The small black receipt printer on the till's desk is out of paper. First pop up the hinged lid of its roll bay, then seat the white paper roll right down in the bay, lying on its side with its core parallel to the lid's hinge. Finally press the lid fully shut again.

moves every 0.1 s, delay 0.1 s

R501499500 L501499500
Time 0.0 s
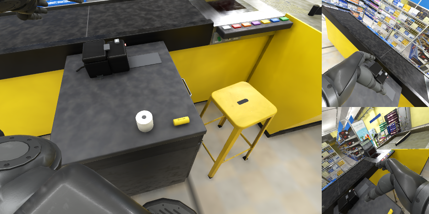C552 R529514319445544571576491565096t515488623i521606624m504606625r487607622l472604602e608526252 L436536362534549580593493464096t515512623i521394624m504394625r487393622l472396602e376532284

Lm500502500
Li498500500m500519499r500511501l500502501
R502500499 Li496500500m500544485r500542494l502524507
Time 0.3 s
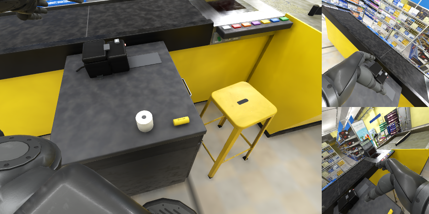C552 R529514320445544571576490565096t515488623i521606624m504606625r487607622l472604602e607526252 L436536362534549580593493464096t515512623i521394624m504400625r487396622l472396603e376532284

L502499499i495500500m502554462r502563467l506554496
Lm502539457r503549448l507560468
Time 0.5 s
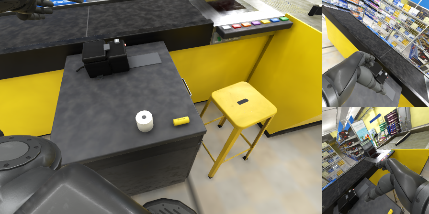C552 R529514319445544571576490565096t515488623i521606624m504606625r487607622l472604602e608526252 L436536362534549580593493464079t515512623i517394624m504440608r488439612l474425609e376532284

L502499500i498500500m502516470l505537455
Ll501510466
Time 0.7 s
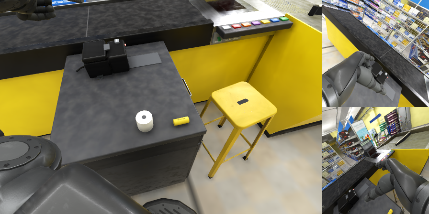C552 R529514319445544571576490565096t515488623i521606624m504606625r487607622l472604602e608526252 L436536362534549580593493464071t515512623i516396624m506456581r490460574l479462576e376532284

Lm500501494
Li500501500m500500496r500499495l500499494
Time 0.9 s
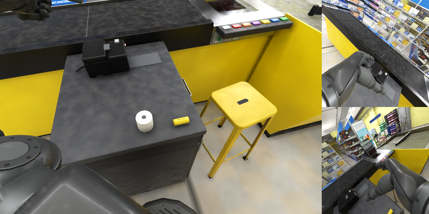C552 R529514319445544571576490565096t515488623i521606624m504606625r487607622l472604602e608526252 L436536362534549580593493464072t515512623i515395624m506456577r490461570l478462563e376532284

L501502503499501501500t500494501i500506501
L501507508496502502500t500489501i500511501
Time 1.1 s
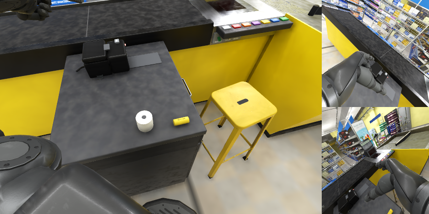C552 R529514319445544571576490565096t515488623i521606624m504606625r487607622l472604602e608526252 L436536363535550580593493464069t515511623i515398624m506456575r490460567l478462560e376532284

L501514516492504504500t500488501i500514501
L501522525488506506500t500487500i500514500
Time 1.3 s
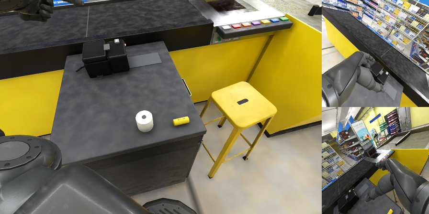C552 R529514319445544571576490565096t515488623i521606624m504606625r487607622l472604602e608526252 L436540366535555576592494462055t515502624i515407625m506456575r490459566l479461560e376532286

R501500501 L502527529486507508500t500488500i500506500
L503529530486508509500t500494500i500505500
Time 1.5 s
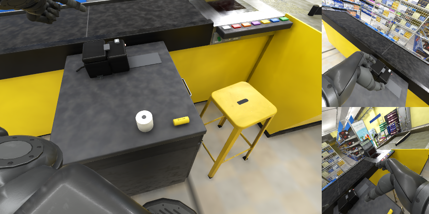C552 R529514319445544571576490565096t515488623i521606624m504606625r487607622l472604602e608526252 L436546372536565567590495457044t515494624i515414625m506456575r490459566l479461560e378534290

L504529528487509509500
L506529527487509509500t500494500i500508500m500500499r500500499l500499499
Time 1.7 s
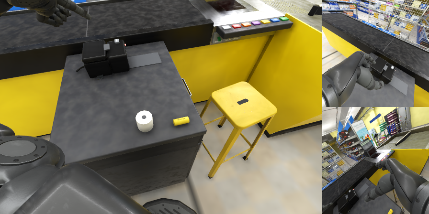C552 R529514320445544571576490565096t515488623i521606624m504606625r487607622l472604602e608526252 L437553378535574558587496452041t515492624i515416625m506456575r490459566l479461560e379536295

L507529526487509509500t500498500i500501500m500500499r500501500l500499500
L507530525488509510500t500495500i500504500r500500499
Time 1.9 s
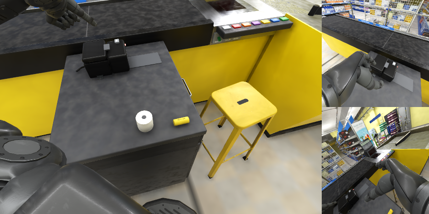C552 R529514319445544571576490565096t515488623i521606624m504606625r487607622l472604602e608526252 L438560384534581547584496446036t515489624i515419625m506456574r490460566l478461559e382544303

L506530523488509510500t500501500i500497500m500500501r500500501
L507529522488509510500
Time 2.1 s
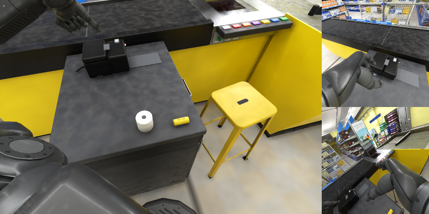C552 R529514319445544571576491565096t515488623i521606624m504606625r487607622l472604602e608526252 L439567388531588537580497440035t515488624i515419625m506456574r490460566l478460560e387557311

L509527521489509511500
L510525519490510512500
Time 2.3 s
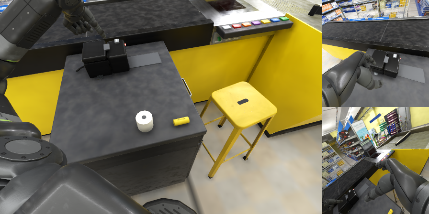C552 R529514319445544571576491565096t515488623i521606624m504606625r487607622l472604602e608526252 L440574393526593526576498435038t515489624i515417625m506456575r490460566l478460560e394565318

L508522518491510512500
L507519519491510512500
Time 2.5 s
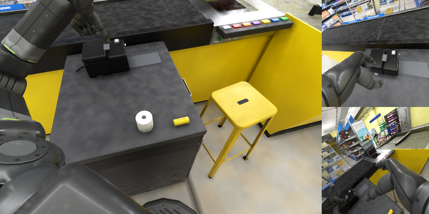C552 R530514319445544571576491565096t515488623i521606624m504606625r487607622l472604602e608526252 L442581398517597515569499428038t515490624i515416625m506456575r490460567l478460560e399568322

L506515518491510512500
L505512517491510512500
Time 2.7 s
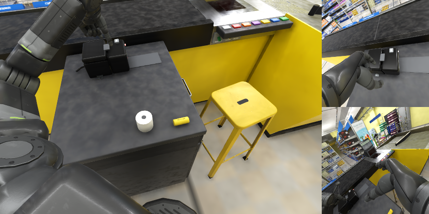C552 R529514319445544571576491565096t515488623i521606624m504606625r487607622l472604602e607526252 L443584401509599507563500423038t515490624i515416625m506456575r490460567l478460560e405570326

L505509517492510512500
L504507518492510513500
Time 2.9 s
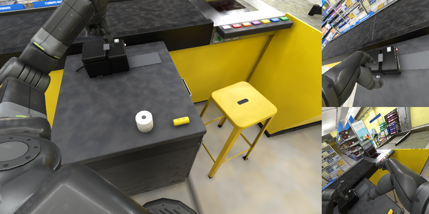C552 R529514319445544571576491565096t515488623i521606624m504606625r487607622l472604602e607526252 L443586404503600501559500419038t515490624i515416625m506456575r490460567l478460560e410570329

L503504518493510514500
L502501517493510514500
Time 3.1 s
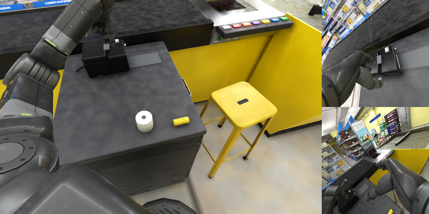C552 R529514319445544571576491565096t515488623i521606624m504606625r487607622l472604602e607526252 L444587408492600495552500415038t515490624i515416625m506456575r490460567l478460560e415570332

L500501518493509514500
L499503519494509514500
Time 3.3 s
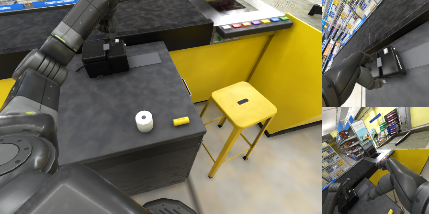C552 R529514319445544571576491565096t515488623i521606624m504606625r487607622l472604602e607526252 L443588412481598490546500411038t515490624i515416625m506456575r490460567l478460560e420568335

L499506519494509514500
L498509519494509515500
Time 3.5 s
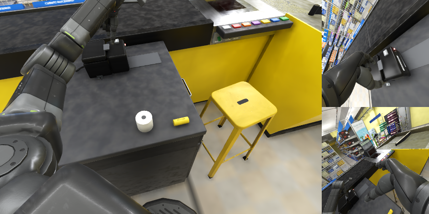C552 R529514319445544571576491565096t515488623i521606624m504606625r487607622l472604602e607526252 L442589417470594487540500408038t515490624i515416625m506456575r490460567l478460560e425567337

L498512520495509515500
L497514520496509515500
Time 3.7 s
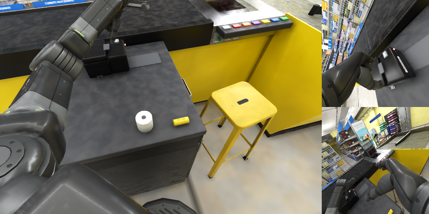C552 R529514319445544571576491565096t515488623i521606624m504606625r487607622l472604602e607526252 L441592421458590485533500406038t515490624i515416625m506456575r490460567l478460560e431566339

L497513516497507512500
L498509511498505509500
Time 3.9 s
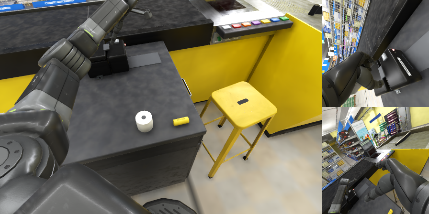C552 R529514319445544571576491565096t515488623i521606624m504606625r487607622l472604602e607526252 L440595425449585485528500404038t515490624i515416625m506456575r490460567l478460560e435566340

L499505505499503505500
L500501501
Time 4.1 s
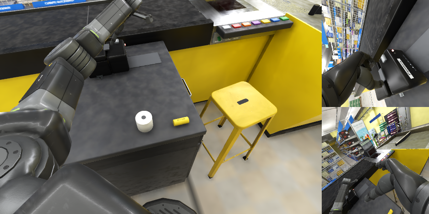C552 R529514319445544571576491565096t515488623i521606624m504606625r487607622l472604602e607525252 L440596427445582485526499403038t515490624i515416625m506456575r490460567l478460560e437566341

hold
hold
hold
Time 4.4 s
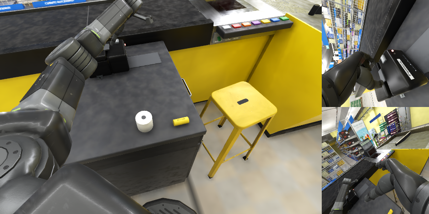C552 R529514319445544571576491565096t515488623i521606624m504606625r487607622l472604602e607525252 L440597427445582485526500403038t515490624i515416625m506456575r490460567l478460560e438566341

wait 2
L500497497
hold
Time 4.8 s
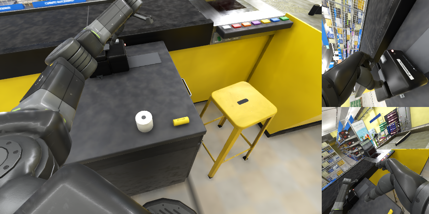C552 R529514319445544571576491565096t515488623i521606624m504606625r487607622l472604602e607525252 L440596427445582485526500403038t515490624i515416625m506456575r490460567l478460560e437566341

hold
hold
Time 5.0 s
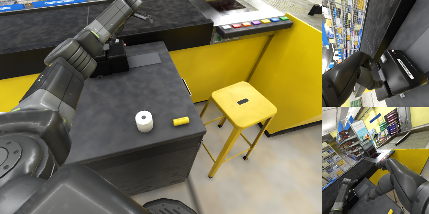C552 R529514319445544571576491565096t515488623i521606624m504606625r487607622l472604602e607526252 L440596427445582485526500403038t515490624i515416625m506456575r490460567l478460560e437566341

L497502496500501501500
L493507494500502501500
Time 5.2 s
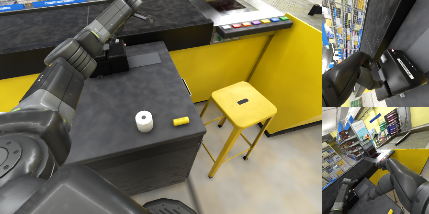C552 R529514319445544571576491565096t515488623i521606624m504606625r487607622l472604602e607526252 L439597426444582486525500403038t515490624i515416625m506456575r490460567l478460560e436567340

L489512493500502500500
L488514493
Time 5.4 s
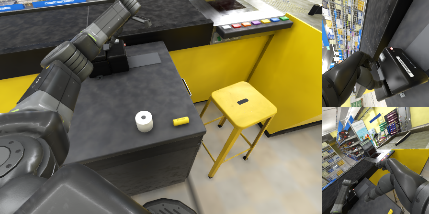C552 R529514319445544571576491565096t515488623i521606624m504606625r487607622l472604602e607526252 L437600425444582486524500403038t515490624i515416625m506456575r490460567l478460560e432568339

L490512495500501500500
L494508497
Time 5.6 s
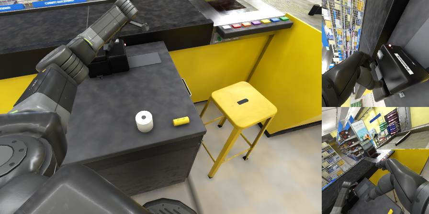C552 R529514319445544571576491565096t515488623i521606624m504606625r487607622l472604602e607526252 L434603424444582487523500403038t515490624i515416625m506456575r490460567l478460560e430570338

L498503498
hold
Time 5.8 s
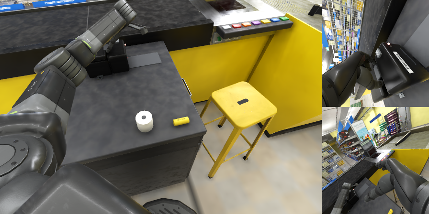C552 R529514319445544571576491565096t515488623i521606624m504606625r487607622l472604602e607526252 L434604424444582487523500403038t515490624i515416625m506456575r490460567l478460560e429571338

L500498498t500497500i500503500
Lt500492500i500509500
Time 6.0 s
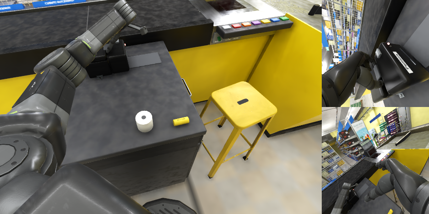C552 R529514319445544571576491565096t515488623i521606624m504606625r487607622l472604602e607526252 L434604424444582487523500403037t515489624i515417625m506456575r490460567l478460560e429571338

Lt500488500i500512500
Lt500489500i500507500
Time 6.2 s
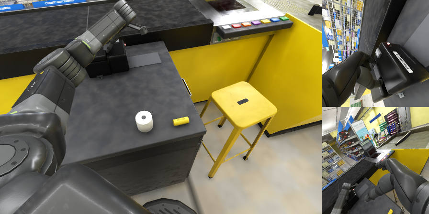C552 R529514319445544571576491565096t515488623i521606624m504606625r487607622l472604602e607526252 L434604424444582487523500403029t515483625i515422626m506456575r490460567l478460560e429571337

Lt500499499i500504499m500500499r500500499
Lt501491498i501512498m500500497r500500497l501500498
Lt501484496i502520496
